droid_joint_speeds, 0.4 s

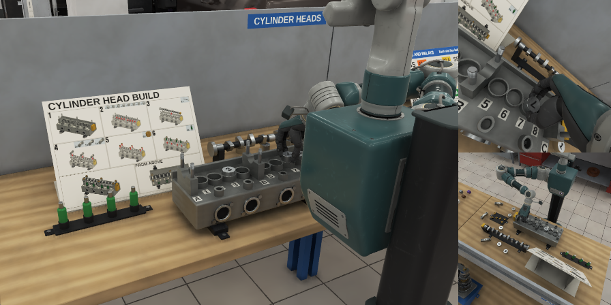R joints 99 56 -101 137 -127 78 -94, 444 -112 121, 1 1 -100, 100 1 1, 27, tips 14 25 124, 24 67 126, 5 66 125, -10 43 56, -22 41 51. Torso joints 670. Base. Camera -462 587 640, 79 -44 -42, -48 -88 3

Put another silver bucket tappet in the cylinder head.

[0.01, 0.00, 0.01, 0.00, 0.02, 0.01, 0.00, 0.70, -0.009, -0.068, 0.020, 0.005, 0.043, 0.012, 0.000, 0.027, 0.009, 0.000, 0.000, 0.000, 0.000, 0.000, 0.000, 0.000, 0.000, 0.000, 0.000]
